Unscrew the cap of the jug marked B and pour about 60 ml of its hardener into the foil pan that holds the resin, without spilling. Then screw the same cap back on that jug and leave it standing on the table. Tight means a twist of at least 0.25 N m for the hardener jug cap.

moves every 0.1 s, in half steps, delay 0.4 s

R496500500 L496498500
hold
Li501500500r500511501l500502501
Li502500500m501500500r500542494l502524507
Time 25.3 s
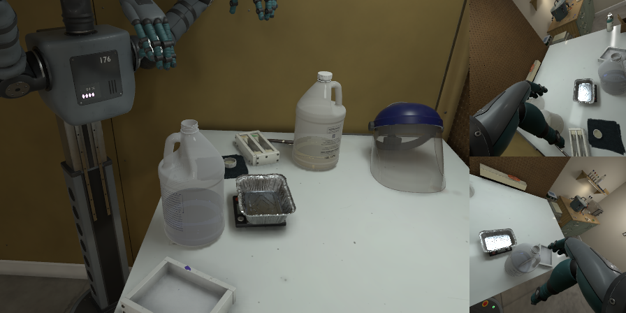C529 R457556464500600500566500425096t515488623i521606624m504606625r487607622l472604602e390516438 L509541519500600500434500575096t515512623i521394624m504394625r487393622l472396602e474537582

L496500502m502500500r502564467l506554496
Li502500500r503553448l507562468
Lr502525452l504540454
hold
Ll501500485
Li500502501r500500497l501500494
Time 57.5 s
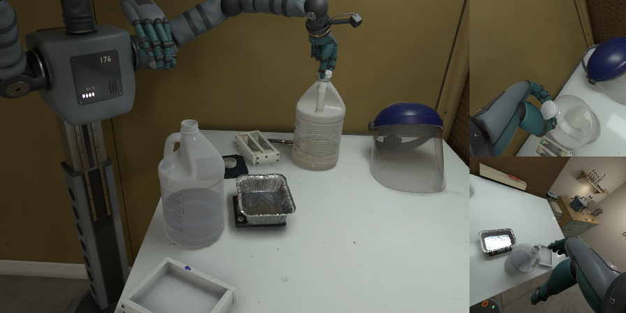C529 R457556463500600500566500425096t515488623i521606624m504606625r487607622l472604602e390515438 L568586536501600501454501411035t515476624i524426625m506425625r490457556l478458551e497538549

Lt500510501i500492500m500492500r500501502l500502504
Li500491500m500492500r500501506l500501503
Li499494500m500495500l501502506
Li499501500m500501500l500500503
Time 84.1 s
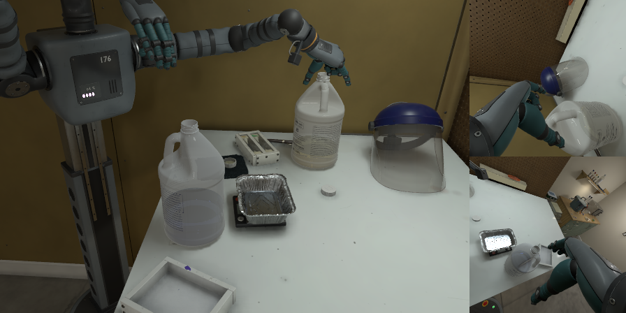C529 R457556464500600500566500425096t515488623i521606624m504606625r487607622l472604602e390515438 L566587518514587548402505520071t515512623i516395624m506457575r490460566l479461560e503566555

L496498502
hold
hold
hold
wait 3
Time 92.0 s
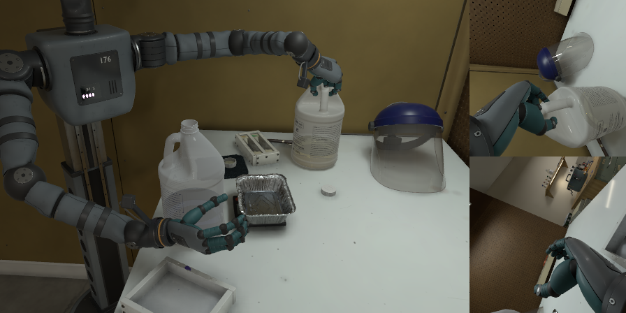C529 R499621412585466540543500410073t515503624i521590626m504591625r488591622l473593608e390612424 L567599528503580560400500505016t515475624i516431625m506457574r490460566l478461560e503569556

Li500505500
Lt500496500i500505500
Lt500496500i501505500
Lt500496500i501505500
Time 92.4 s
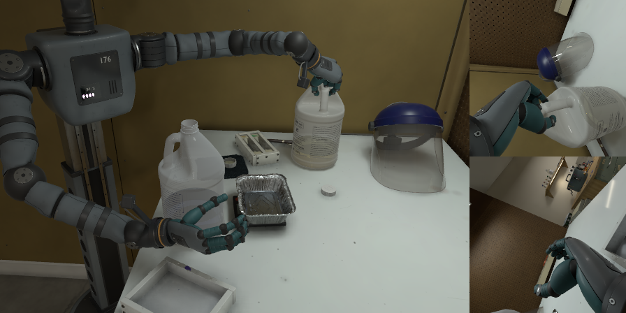C529 R499621412585466540543500410073t515503624i521590626m504591625r488591622l473593608e390612424 L567599528503580560400500505008t515470624i515436625m506457574r490460566l478461560e503569556

Lt500496500i501505500
Lt500496500i500501500
Lt500496500i500500499
Lt500496500
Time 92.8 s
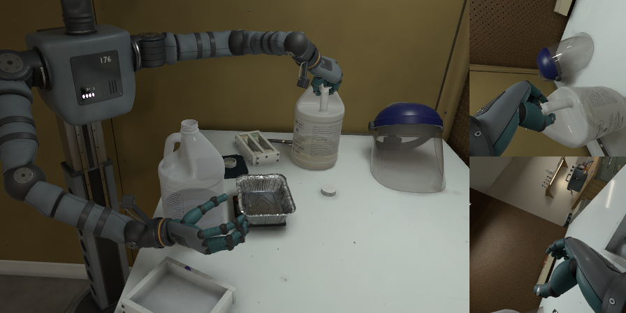C529 R499621412585466540543500410073t515503624i521590626m504591625r488591622l473593608e390612424 L567599528503580560400500505001t515465624i516441626m506457574r490460566l478461560e503569556

Lt500494498i501509498r500500499
Lt502480491i504524491m500500498r500500497l501500498
Lt504467482i507536480m500500497
Lt505464479i508538476m500500497r500500497l501500497
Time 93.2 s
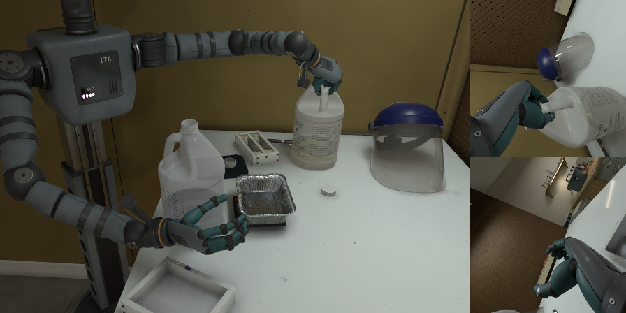C529 R499621412585466540543500410073t515503624i521590626m504591625r488591622l473593608e390612424 L567599529503580560400500505000t515462624i516442625m506456574r490460566l478461560e503569556

Li508534478m500500497r500500497
Li507533479m500500497r500500497l501500497
Lm500500497r500500497
Lm500500497r500500497l500500498
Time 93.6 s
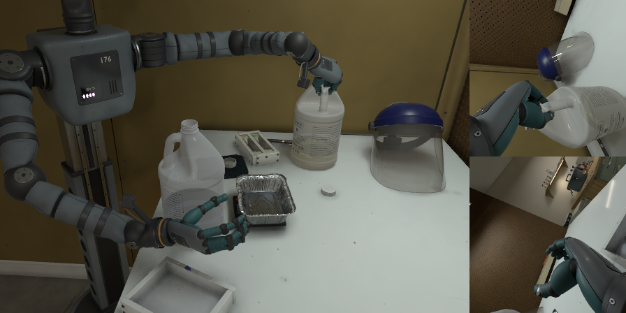C529 R499622412585466540543500410073t515503624i521590626m504591625r488591622l473593608e390612424 L567599529503580560400500504000t516459623i517448624m506456572r490460564l479461558e503569556

L498496500m500500497l500500498
L497490510m500500497r500499497l500500498
L497482522
L498474530m500500497l500499498
L497468524
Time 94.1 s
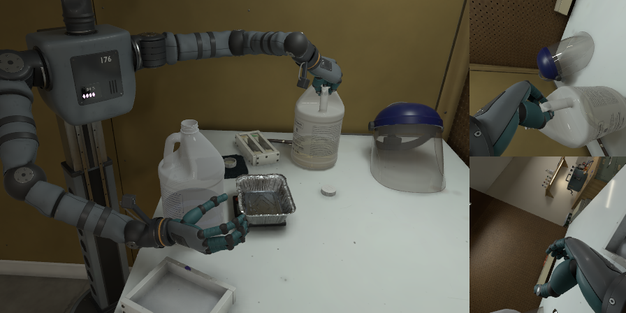C529 R499621413585466540543500410073t515503624i521590626m504591625r488591622l473593608e390612424 L567599529503580560400501504000t516458623i517448624m506456568r490460560l479461555e503569556

L498454498502504500500m500499498r499499499
L502438466504510500500
L505440444506514499500r499499499l500499499
L506448434508514499500
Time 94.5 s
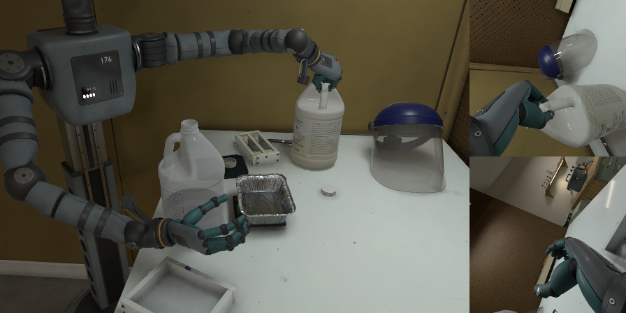C529 R499621412585466540543500410073t515503624i521590626m504591625r488591622l473593608e390612424 L568597534503580560400500505000t517459623i517448624m506456564r491459557l479460552e501568560

L506450434506516499500e513474439
L506450434504518497500r500498499l500499500
L504448436504518497500
L502450434506516499500
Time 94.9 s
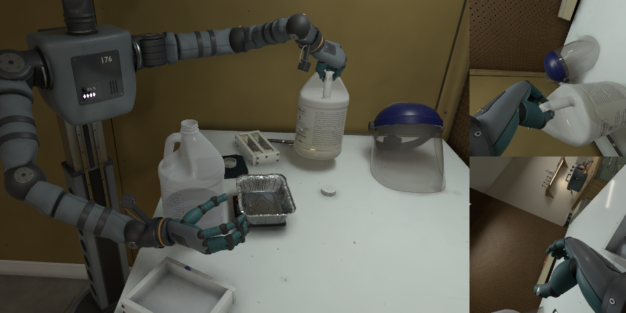C529 R499621412585466540543500410073t515503624i521590626m504591625r488591622l473593608e390612424 L570586526507578562401500513000t517459623i517448624m506455563r490459556l478459551e504565550

L498450433504518498500
L496452433502518498500
L492452435502518498500
L488454432502520498500
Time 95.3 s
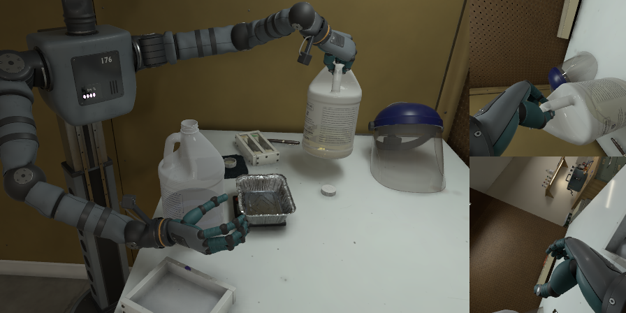C529 R499621412585466540543500410073t515503624i521590626m504591625r488591622l473593608e389612424 L572576511516576563403500525000t518459623i517448624m506455563r490457556l478458551e506559538

L484456432500520498500
L480458431498520498500
L474460432498520500500
L468462432498518502500
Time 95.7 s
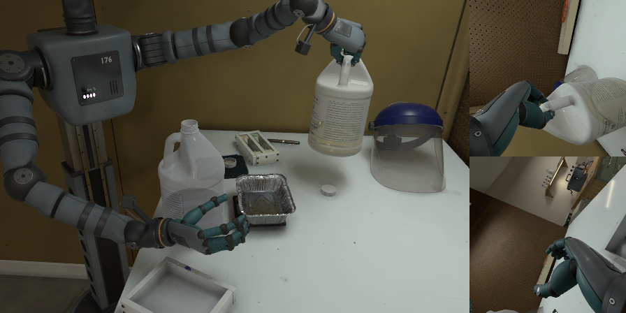C529 R499622412585466540543500410073t515503624i521590626m504591625r488591622l473593608e389612424 L573568498524574562407499536000t517459623i517448624m506455563r490457555l478458551e505556530

L462468433498518502500
L456472434496520502500
L453476438496518502500e482484468
L451478440496516502500e482484468
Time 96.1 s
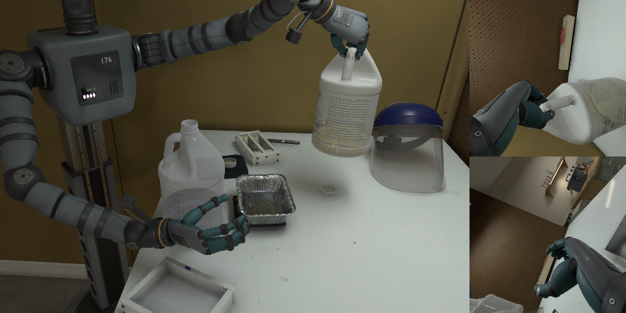C529 R499622412585466540543500410073t515503624i521590626m504591625r488591622l473593608e389612424 L569559481534575557414500552000t517459623i517448624m506455563r490457555l478458551e501549517

L447482439496516503500e482490468
L443486441496518503500e480492467
L441490442495516505500t502465479e480494469
L438488444493516505500e480494467
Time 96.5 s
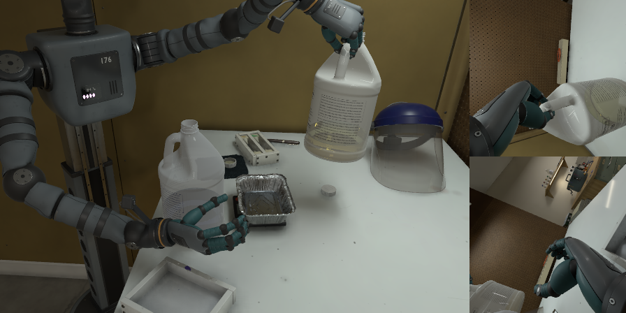C529 R499621412585466540543500410073t515503624i521590626m504591625r488591622l473593608e390612424 L562554467539577550421500562000t517459623i517448624m506455563r490457555l478458551e499547512

L438488446493516505500e480496469
L438490448495516505500e478496469
L436490450495516505500e478494469
L436490450495516505500e477494471
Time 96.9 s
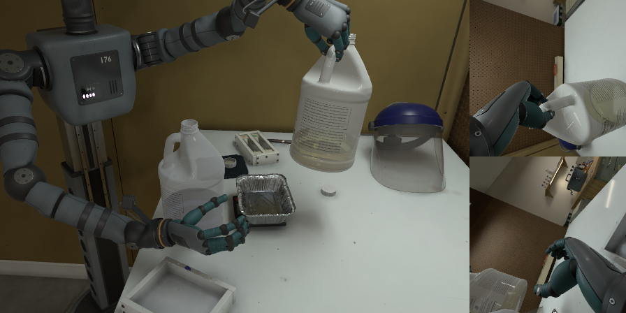C529 R499622412585466540543500410073t515503624i521590626m504591625r488591622l473593608e390612424 L551553454543580542430500571000t517459623i517448624m506455563r490457555l478458551e496545506

L436490450495518507500e474494469
L434488450495520507500e471494470
L435486452495520505500
L435484452497522506500
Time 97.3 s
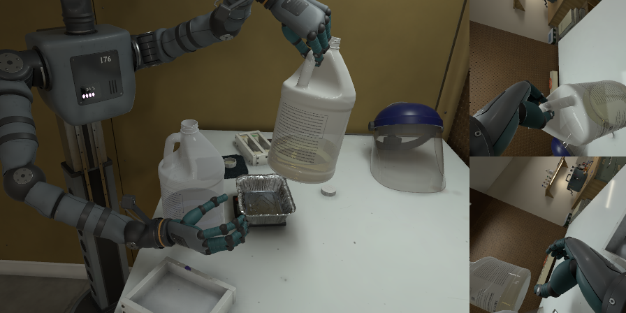C529 R499622412585466540543500410073t515503624i521590626m504591625r488591622l473593608e390612424 L538552441544583533440500580000t516459623i517448624m506455563r490457555l478458551e493544501

L435486452497524508500
L435486452495524507500
L437484454495526507500
L437482456497528508500
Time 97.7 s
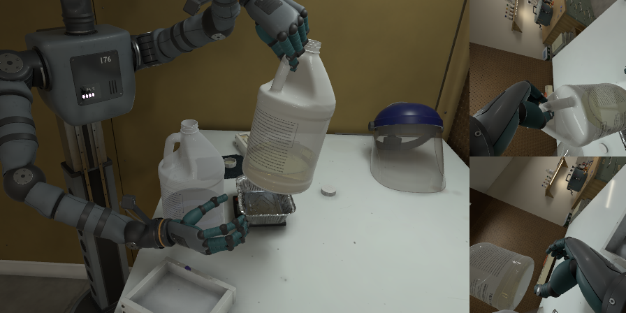C529 R499622412585466540543500410073t515503624i521590626m504591625r488591622l473593608e390612424 L524550428544587523454500589000t516459623i517448624m506455563r490457555l478458551e487542494

L437484458497524508500i507532480
L434488460497520508500
L442492467499512506500e446482477
L446498477499502506500e452482482
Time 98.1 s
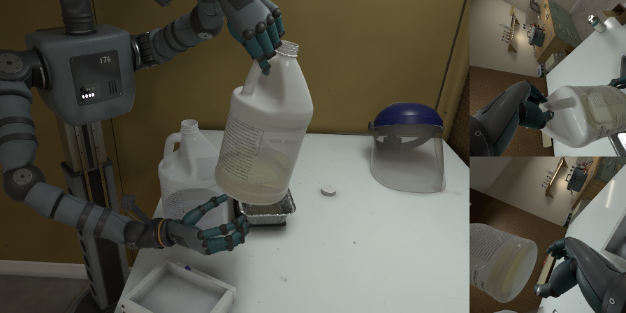C529 R499622412585466540543500410073t515503624i521590626m504591625r488591622l473593608e390612424 L510548416543589513472500596000t515459623i517448624m506455563r490457555l478458551e480540488

L455502487497494506500e461490487
L461506493498488504500e467496490
L466508500500484502500e471498490
L469510502500482504500e475500491
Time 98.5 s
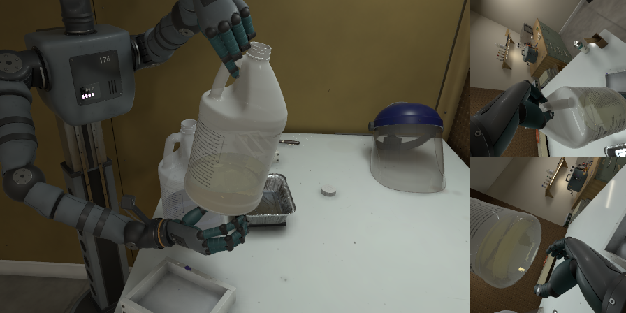C529 R499621412585466540543500410073t515503624i521590626m504591625r488591622l473593608e390612425 L497547406540592507484500599000t515458623i517448624m506455563r490457555l478458551e470536483

L471510505500482504500e477500493
L475510507500480502500e477502493
L475510509500480502500e475506489
L477510509500482502500e475508489
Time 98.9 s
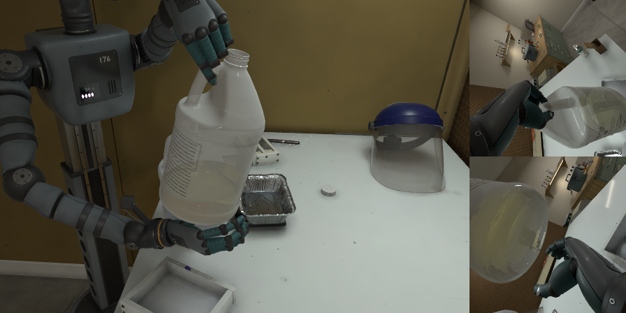C529 R499622412585466540543500410073t515503624i521590626m504591625r488591622l473593608e390612425 L490549403537592509476500597000t515458623i517448624m506455563r490457555l478458551e466535481

L485506508500488502500e481508492
Le487506494
hold
hold
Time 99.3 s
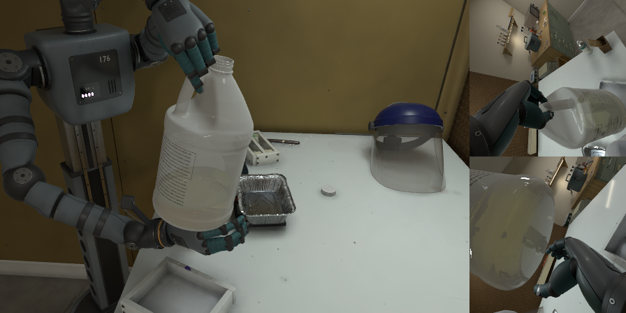C529 R499622412585466540543500410073t515503624i521590626m504591625r488591622l473593608e390612425 L484553403534593514461500592000t515458623i517448624m506455563r490457555l478458551e462535479

hold
R496496503500496500500 L512500514498496504500
R492496503500490502500 L528504520497490506500
R492496501498486504500 L537508525495486507500
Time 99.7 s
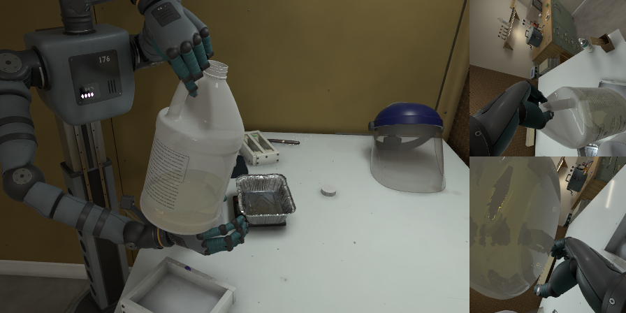C529 R498622412585466540543500410073t515503624i521590626m504591625r488591622l473593608e390612425 L483553403533593516457500590000t515458623i517448624m506455563r490457555l478458551e462536479

R492496499495486505500 L539508527495486509500t506465479
R491496495495484507500 L546510534495484511500
R489494491493482507500i501500500 L551516541493480511500e547510526
R492494487491486509500 L555524543493478511500e549514530
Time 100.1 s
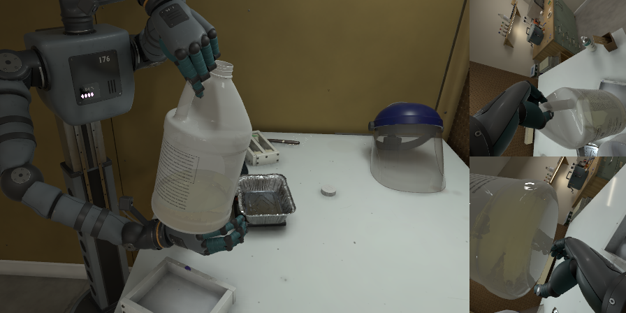C529 R498621412583467545547500412073t515503624i521590626m504591625r488591622l473593608e389610422 L487555405530594516453500588000t515458623i517448624m506455563r490457555l478458551e467537481

R496492485489492509500 L555530545493478511500i507531481e551520530
R500494484489494509500i503499500 L549538544495480509500e550526534
R502496482487496510500t502500500 L543544544495482507500
R504498484487498510500i504498500 L537548541497482508500
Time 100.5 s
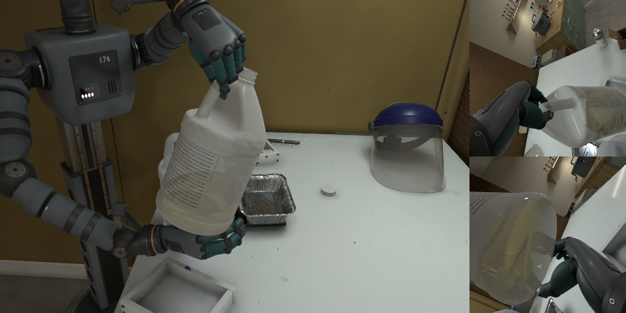C529 R496623410579473556558502419073t515503624i519591625m504591625r488591622l473593608e389604418 L498558411520597514441501581000t515458622i517448624m506455563r490457555l478458551e478538487

R504498484489498509500t506501500 L529550540497484508500
R504498486491498509500t508502501i504498501 L520550535499486506500
R501496488491500509500t509503501i505499501 L514548530502490504500t511465479i506530482
R501494488491502507500t511504502i505498501 L509546525504492502500
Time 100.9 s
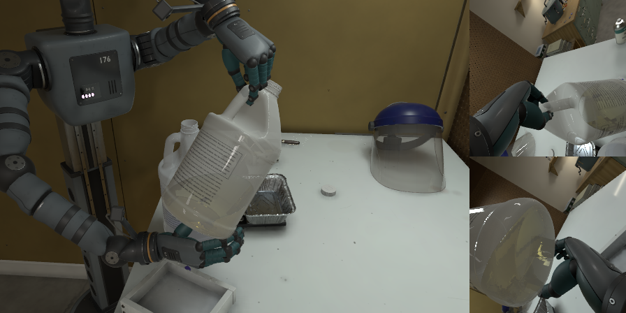C529 R495625406578482560561501421074t511502624i518592625m504591625r488591622l473593608e390601417 L508564418512599510431501572000t513458622i517449623m506455563r490457555l478458551e487542494

R503494490493500507500t513505502 L504542521502492502500
R505494493495500507500t515505502 L502542518502494504500i506528484
R506492497495502507500t512505502i500498500r500498500l500498501 L500538516502496502500
R506490501t509510502i498496500m500498500r500495500l500495501 L495528509t514465479i506527484
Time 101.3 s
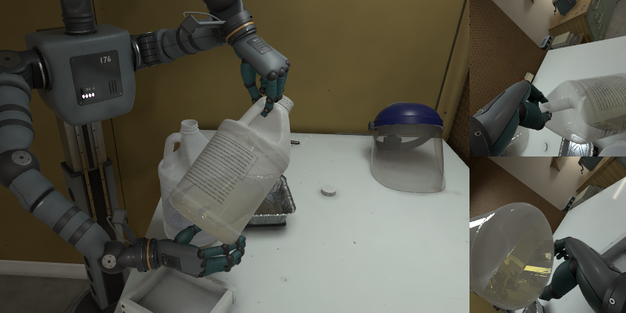C529 R496628402578492563563500422076t508500623i521592625m504591625r488591622l473593608e393599417 L515573426506600506423501564000t510458622i517450623m506455563r490457555l478458551e496549504

Rt508517502i498493501m500496500 L490518503504500500500
Rt509522501i499491500m500495499
Rt511518502i500492501m500497500 Lt515465479i506526485
R503486506503502504500t512510502i501494500r500499500 L490510499
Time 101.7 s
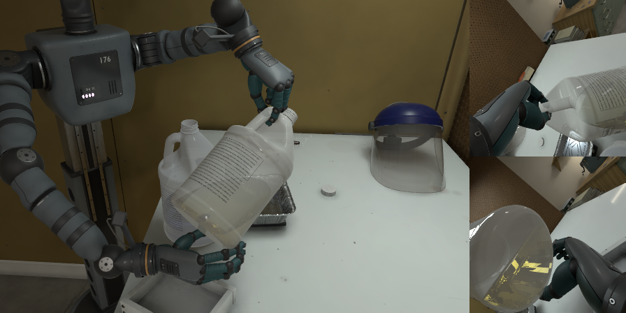C529 R496630400577499564564498423078t507499623i523591626m504591625r488590622l473592608e395598417 L518579430505600504419501559000t510457621i517451622m506455563r490457555l478458551e499552508

R498486504503494512500t512505502i501496500m500501500 L498518502502502504500
R492486499504488519500t513503502i501497500m500502500 L507526505499502508500
R489486495503488523500t513502502 L509530507497504506500t516465478i506525486e507516509
R486488496503488523500t513501502i501498501m500502500 L507530509496504503500e508516515
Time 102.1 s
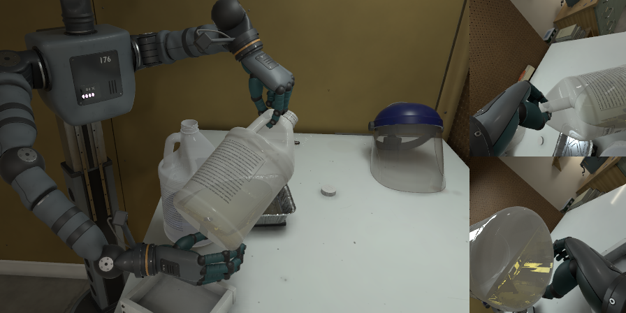C529 R496629400577499563563499423068t503506623i520591625m504586625r488586622l473588609e395598417 L518580430505600504419501559000t510457622i517451622m506455563r490457555l478458551e499553508

R486490498504488521500t513500502 L505530511494504503500
R486492498502488520500 L503530512496504503500
R486492498502490520500t512499501m500501500 L501528512496504502500t515463477i505524487
R486492498502492518500i500499500 L499528512494504501500
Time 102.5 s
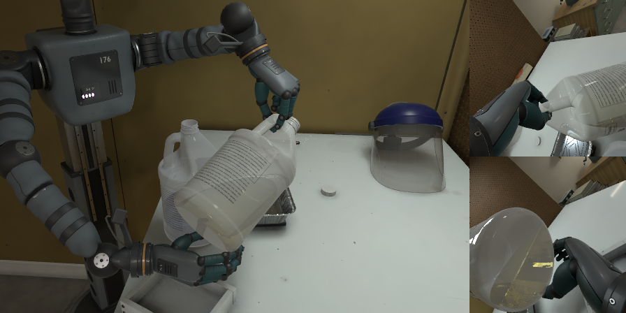C529 R494629398572506569569506428070t502505623i521592625m504588625r488586622l473588609e395593415 L521583431500600502419499559000t511458622i517451622m506455563r490457555l478458551e501555510

R486492498500492516500t511500501i500499500m500499500r500499500l500498500 L497528512494504501500
R486492498500494516500m500501500r500506500l500505499 L495528511496502500500
R486494500500496516500t513498501i500501500l500503500 L493526511496500500500t516463477i505524488
R488494501501496512500t515497501r500505500 L491524509
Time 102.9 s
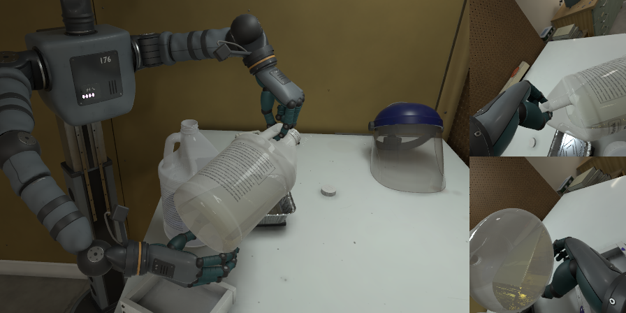C529 R491629397564514576574516435070t504505623i521591625m504589625r488586622l473588609e397588414 L523589433496600497420498560000t512458622i517451622m506455563r490457555l478458551e504559516

R492494503501498508500t517497501l500501500 L491514505498502498500
Rt518497501
Rt519498501
R493496507500500500500t519498501 L496496502500500500500t516462476i505523489
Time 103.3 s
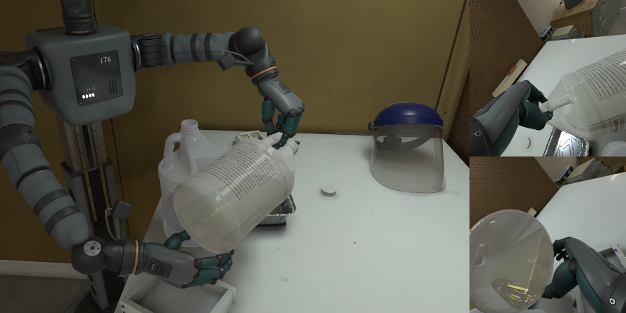C529 R489629396558521579575523439070t504505623i521590625m504590625r488590622l473592608e398584413 L523596436493599493420499560000t513459622i518451622m506455563r490457555l478458551e505563522

Rt519499501
R497496506t517499501
hold
Rt515499500
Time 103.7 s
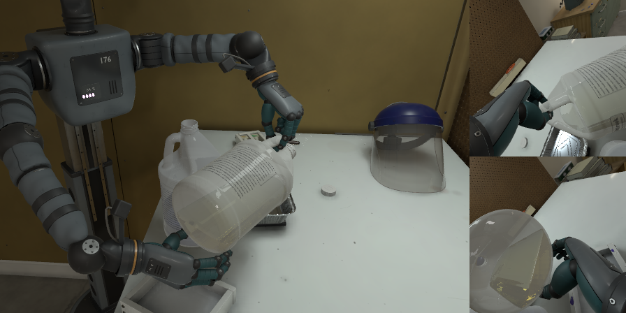C529 R488629395556523580576525440073t509503624i521591626m504590625r488591622l473592608e399584414 L523597437492599491420499560000t513459622i518451622m506455563r490457555l478458551e506564523

L492500497503502494500
R499492510503504506500 L489504495503504490500
R499492510505506509500t514499499 L485508494504504486500
R499490508
